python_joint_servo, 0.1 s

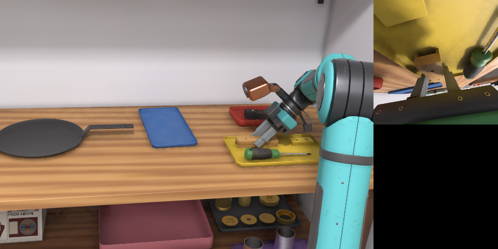R joints 6 13 100 39 85 -119, 723 77 22, -16 65 -74, -97 -24 0, 33. Camera -545 247 636, 91 3 -42, 6 -100 6
arm.servo_j([0.096, 0.220, 1.744, 0.686, 1.486, -2.080])
arm.gripper.move(0.033)

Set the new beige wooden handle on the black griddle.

arm.servo_j([0.096, 0.218, 1.740, 0.685, 1.490, -2.077])
arm.gripper.move(0.000)
